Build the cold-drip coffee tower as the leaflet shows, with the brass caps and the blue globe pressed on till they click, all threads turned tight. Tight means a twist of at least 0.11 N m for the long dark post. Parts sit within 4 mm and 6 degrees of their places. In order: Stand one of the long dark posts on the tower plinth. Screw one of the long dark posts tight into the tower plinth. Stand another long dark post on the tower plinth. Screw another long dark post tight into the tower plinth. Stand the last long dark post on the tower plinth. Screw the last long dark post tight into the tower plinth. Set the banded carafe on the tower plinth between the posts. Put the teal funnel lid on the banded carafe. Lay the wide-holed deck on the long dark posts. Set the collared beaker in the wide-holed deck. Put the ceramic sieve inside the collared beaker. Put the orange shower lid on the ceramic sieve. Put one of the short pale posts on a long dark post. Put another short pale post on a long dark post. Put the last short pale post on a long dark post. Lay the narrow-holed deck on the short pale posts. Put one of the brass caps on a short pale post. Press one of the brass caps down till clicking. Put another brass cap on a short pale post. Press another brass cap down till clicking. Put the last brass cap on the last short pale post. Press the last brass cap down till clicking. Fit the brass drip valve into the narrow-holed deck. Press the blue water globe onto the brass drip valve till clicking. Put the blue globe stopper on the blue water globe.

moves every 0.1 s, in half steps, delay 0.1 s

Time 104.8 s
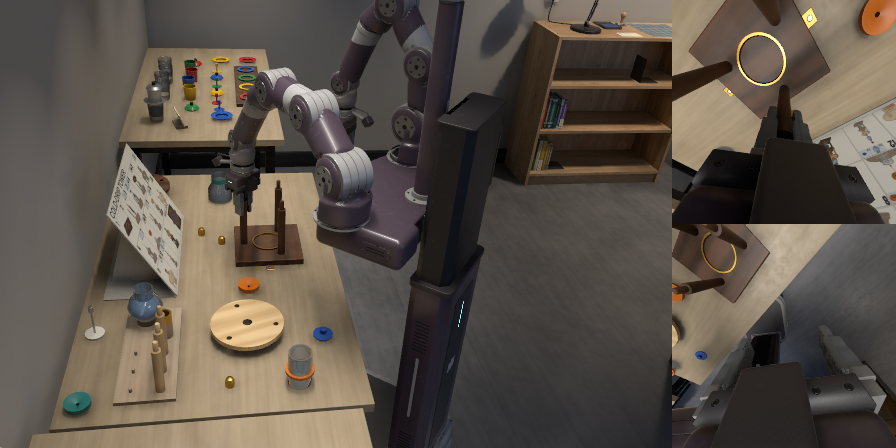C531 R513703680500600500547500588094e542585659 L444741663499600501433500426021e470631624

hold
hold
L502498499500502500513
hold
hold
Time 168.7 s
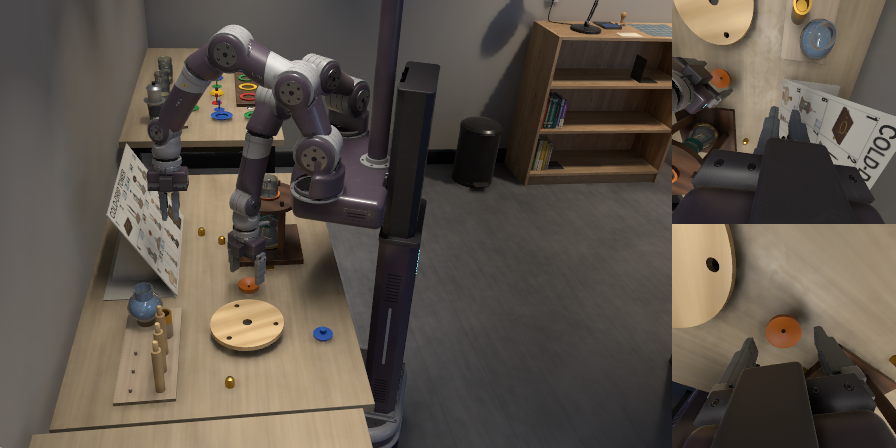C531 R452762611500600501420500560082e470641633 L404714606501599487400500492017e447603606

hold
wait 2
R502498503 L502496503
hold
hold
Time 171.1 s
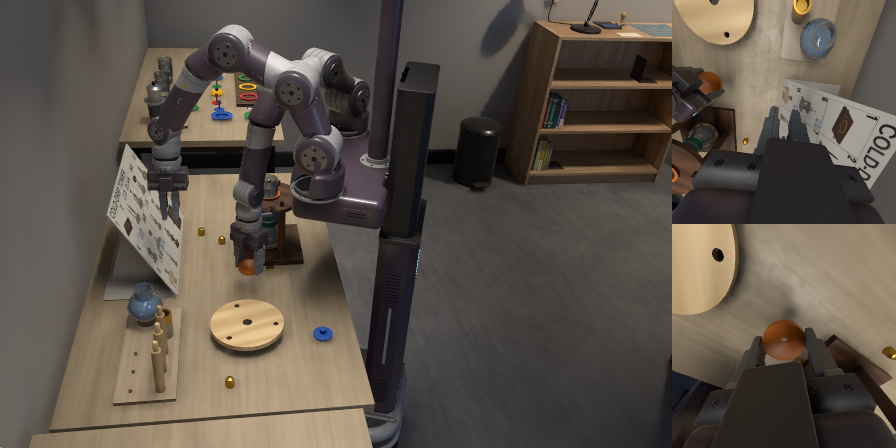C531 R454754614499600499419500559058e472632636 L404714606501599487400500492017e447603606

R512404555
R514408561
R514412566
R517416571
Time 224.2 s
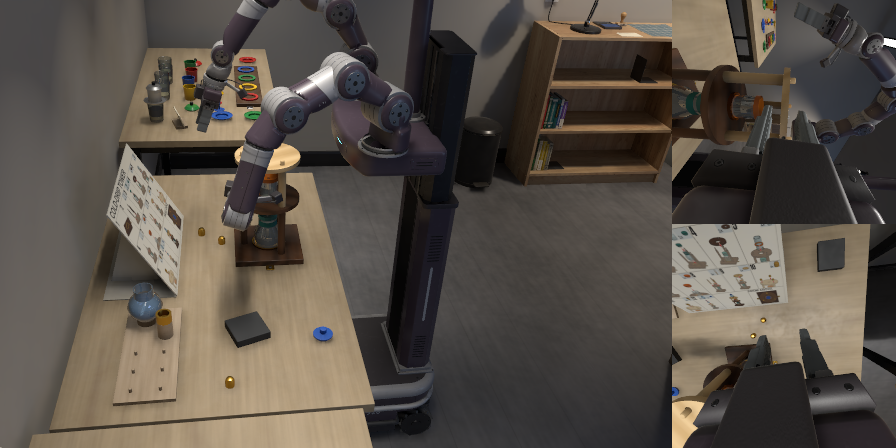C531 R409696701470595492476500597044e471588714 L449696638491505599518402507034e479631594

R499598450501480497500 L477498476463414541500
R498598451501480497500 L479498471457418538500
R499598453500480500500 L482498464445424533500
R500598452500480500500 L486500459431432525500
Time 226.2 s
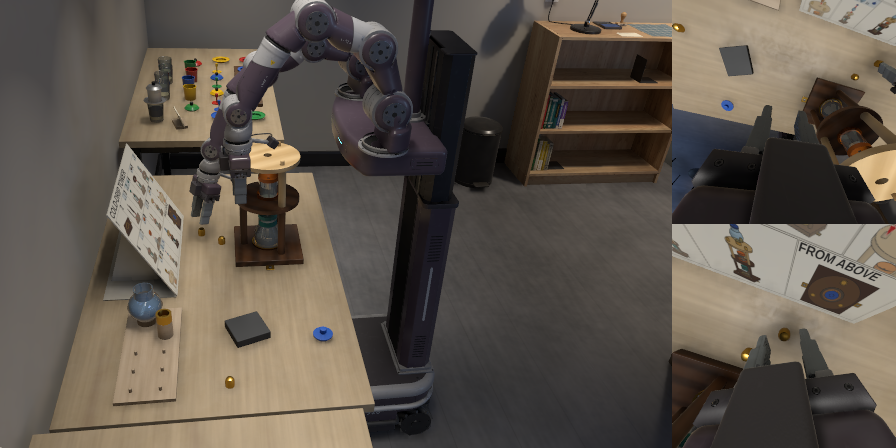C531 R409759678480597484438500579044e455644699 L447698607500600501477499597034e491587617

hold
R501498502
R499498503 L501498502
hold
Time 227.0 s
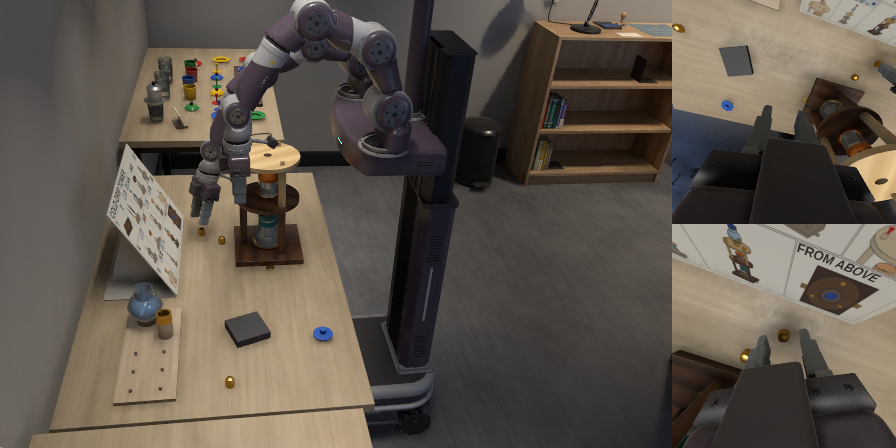C531 R408761678480597484438500579044e455646699 L447698607500600501477499597034e491587617

R503536501
R503528501
R503520501498498501468
hold
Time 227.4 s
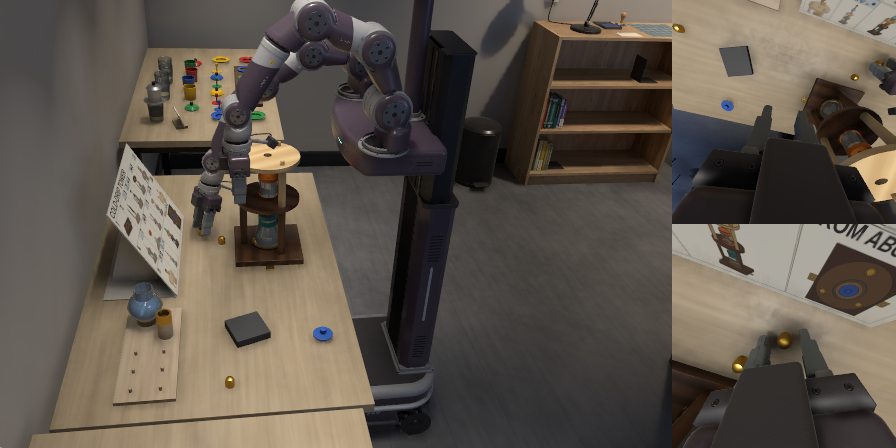C531 R409770677480597484438500579044e455655699 L447698607500600501477499597034e491587617

R503502501
R503500501
hold
hold
R503470501
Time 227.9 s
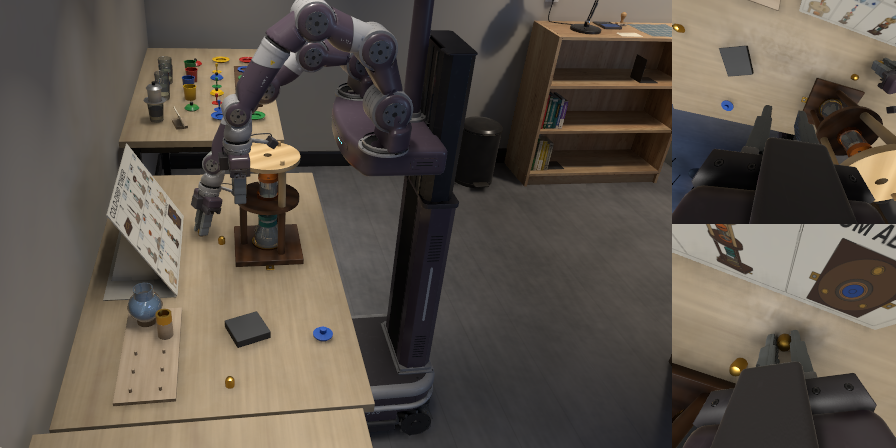C531 R409771677480597483438500578021e456656699 L447698607500600501477499597034e491587617

R503438501
R500410500
R501396502
R503386501502500499500
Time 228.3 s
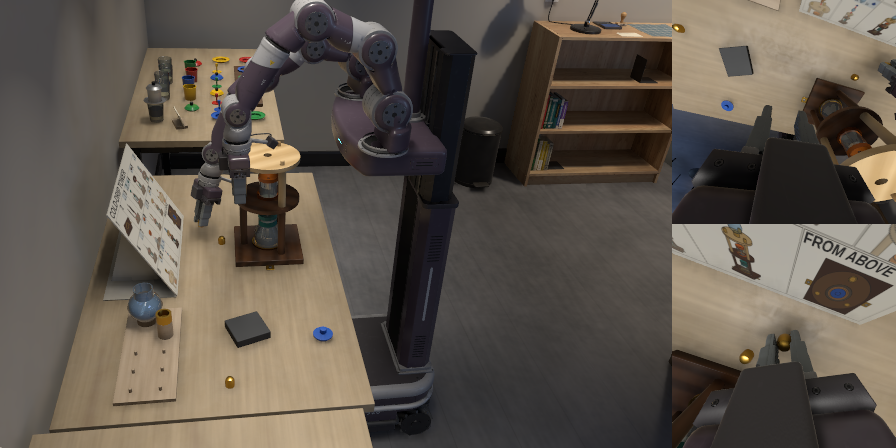C531 R409760677479596483438500578021e456645699 L447698607500600501477499597034e491587617

R504386500
R509388495
R514388492
R524390489
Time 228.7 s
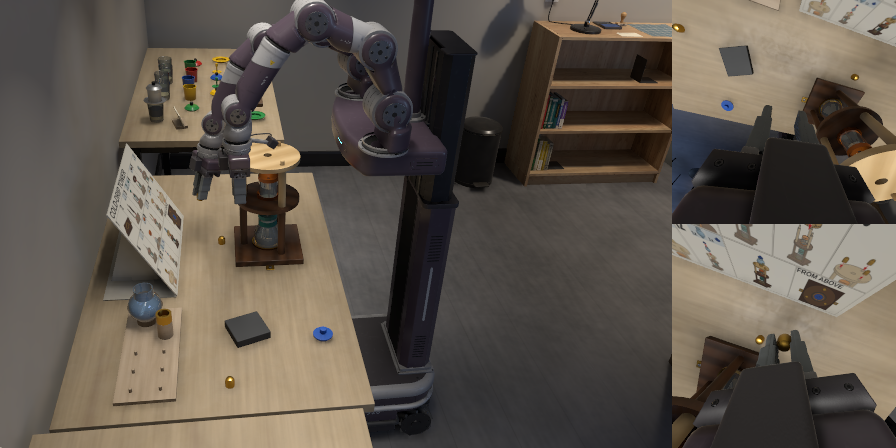C531 R410736677479597484438500578021e458622699 L447698607500600501477499597034e491587617

R532392487
R539396483
R544398480
R549402477
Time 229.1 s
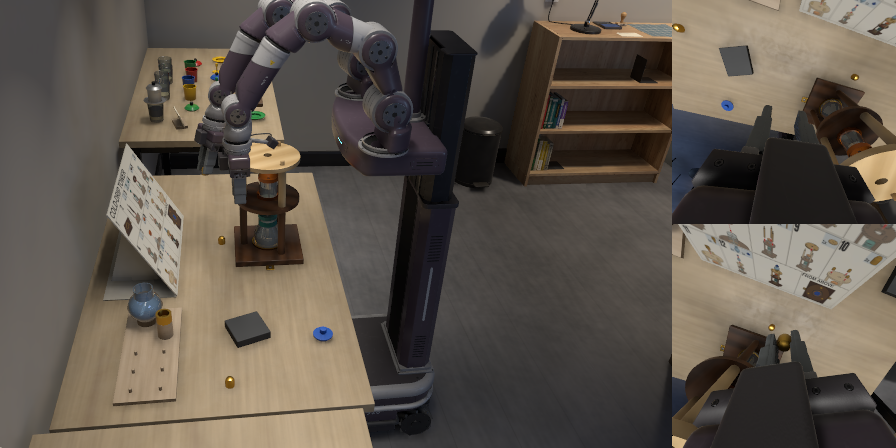C531 R416713674479596484438500578021e467602699 L447698607500600501477499597034e491587617

R554404474
R561408470
R568416469
R573430466
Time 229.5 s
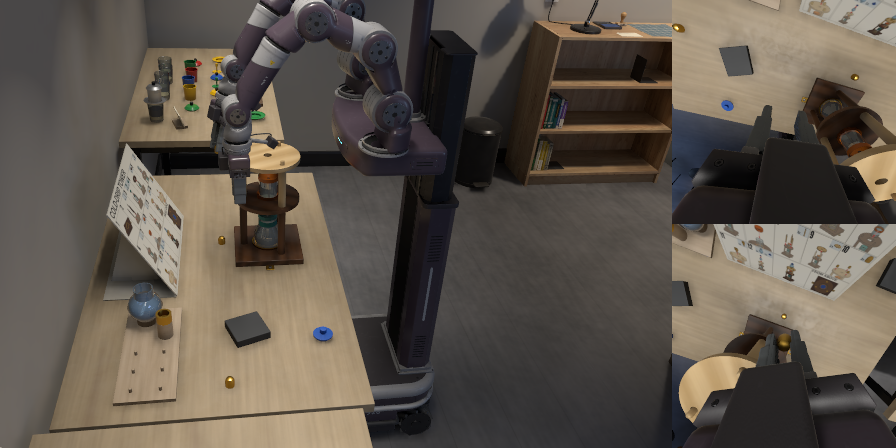C531 R426695669479597484438500578021e481585700 L447698607500600501477499597034e490587617

R575448465
R556480473
R536506482
R518510492
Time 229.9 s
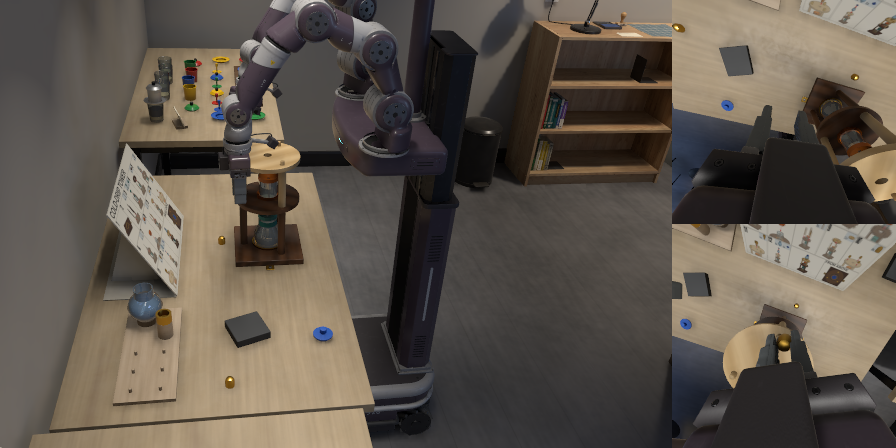C531 R442683662480597484438499578021e493577700 L447698607500600501477499597034e490587617

hold
hold
hold
hold
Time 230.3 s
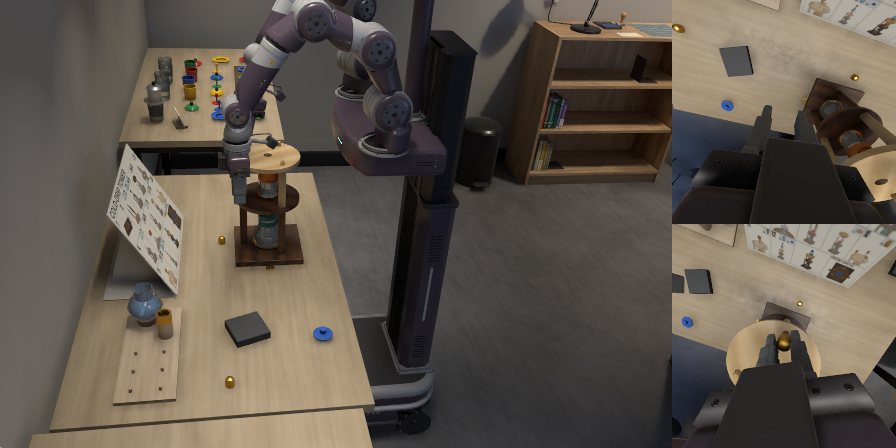C531 R444684661480597484438500578021e493578699 L447698607500600501477499597034e490587617

hold
R503498501
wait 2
R502514503
R502528503
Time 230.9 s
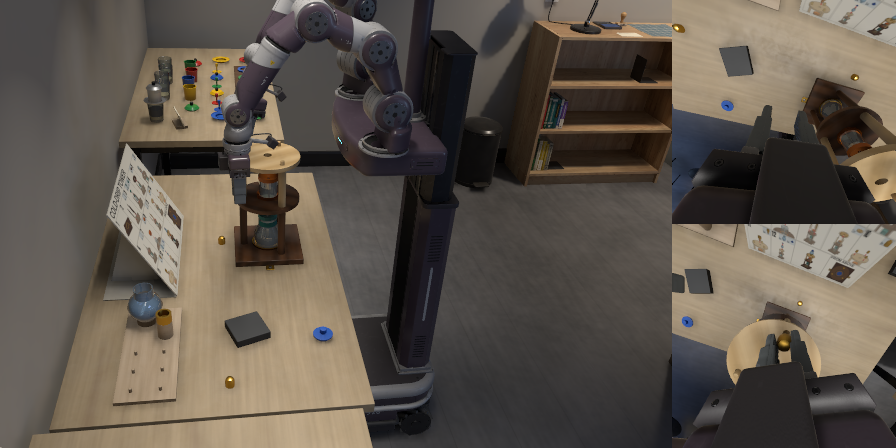C531 R444684661480597484438500578021e494578699 L447698607500600501477499597034e490587617

R501528502
R501522502498500501500
R503518501
R504516503
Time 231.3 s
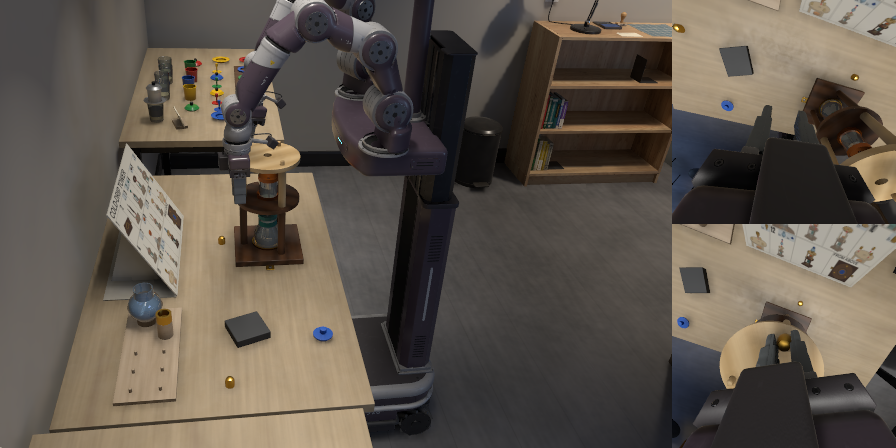C531 R444690661480597484438500578021e491580697 L447698607500600501477499597034e490587617

hold
hold
hold
R503500501500500500510
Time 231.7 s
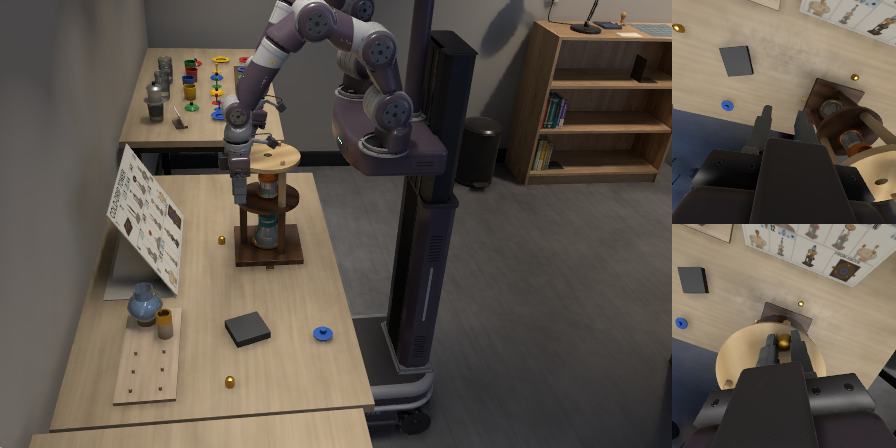C531 R444692661480597483438500578021e490582696 L447698607500600501477499597034e490587617

hold
hold
hold
R501496502
R501484502504500495500
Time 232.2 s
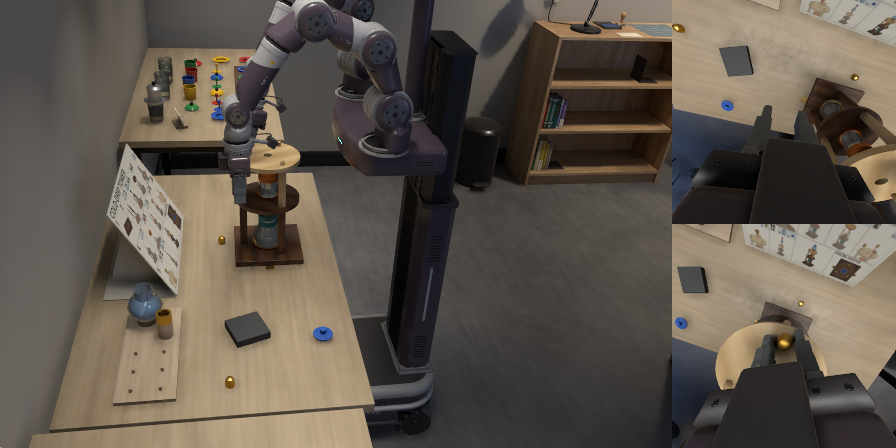C531 R444693661480597484438500578031e490582696 L447698607500600501477499597034e490587617

R501472502510500490500
R504476503515500482500
R504484503519500476500
R504490503517500477500
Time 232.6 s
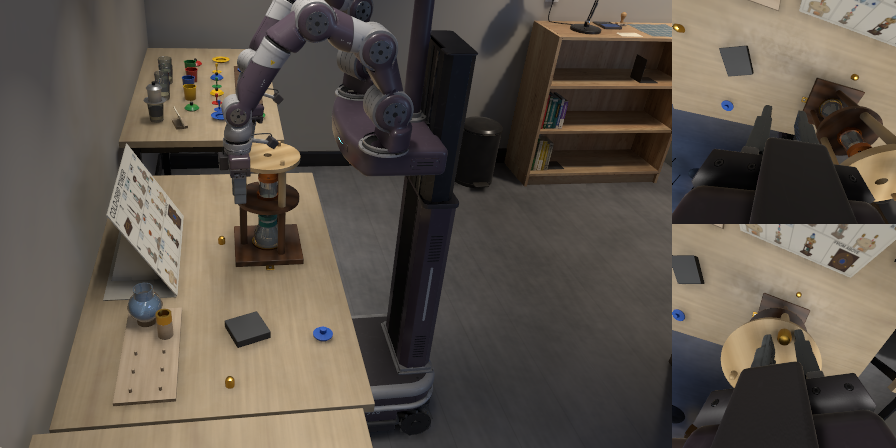C531 R444688661487599490438500578031e489581696 L447698607500600501477499597034e490587617

R504494503512500484500
R504496503507500492500
hold
hold
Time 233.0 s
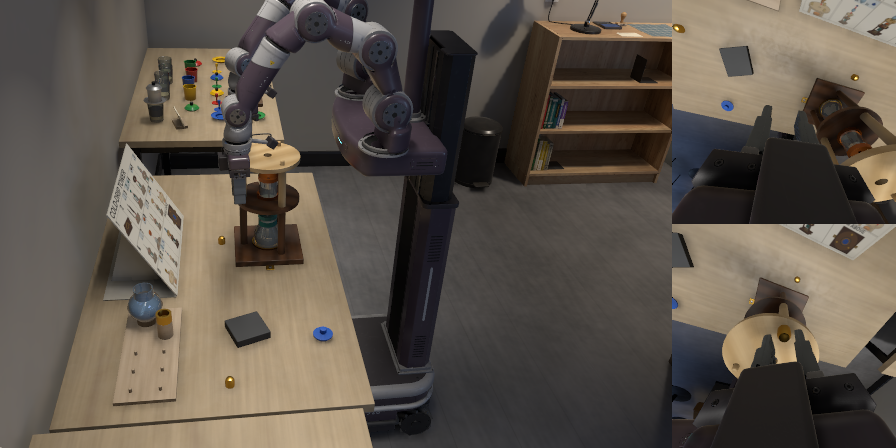C531 R445687661500600500438500578031e486583693 L447698607500600501477499597034e491587617

hold
R501500502500500500482
hold
hold
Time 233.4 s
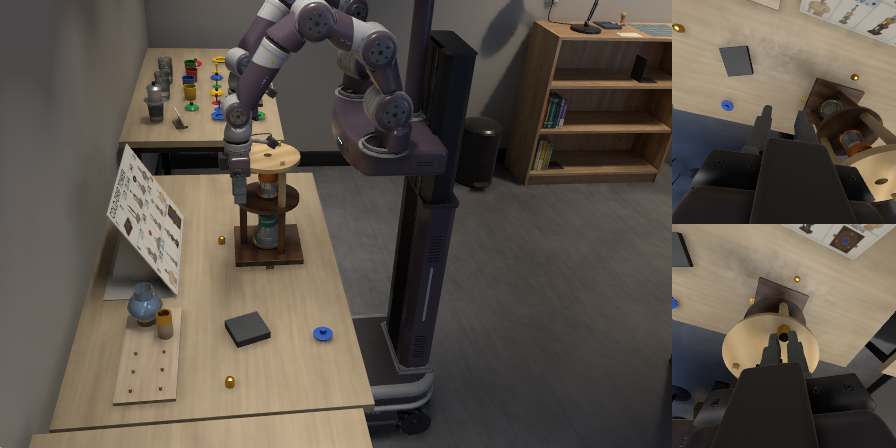C531 R445687661500600500438500578014e486583693 L447698607500600501477499597034e490587617

hold
R503502501
R501508502
R501514502
R501516502
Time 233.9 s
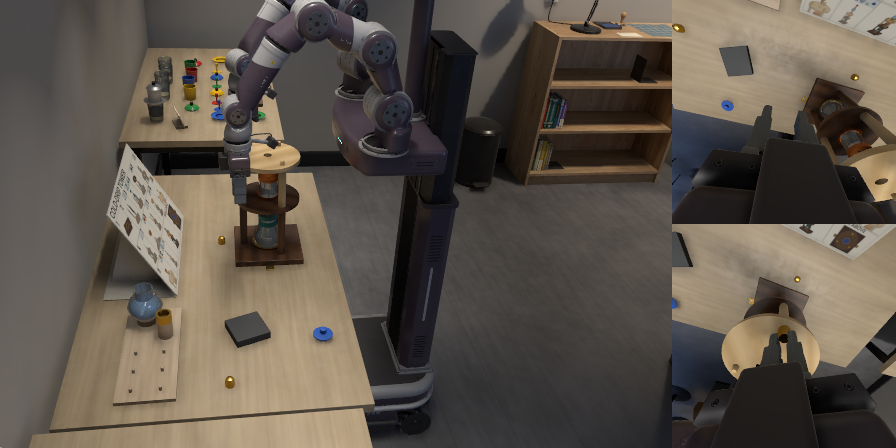C531 R445688661500600500438500578013e485584692 L447698607500600501477499597034e491587617

R504520503
R504526503
R504528503
hold
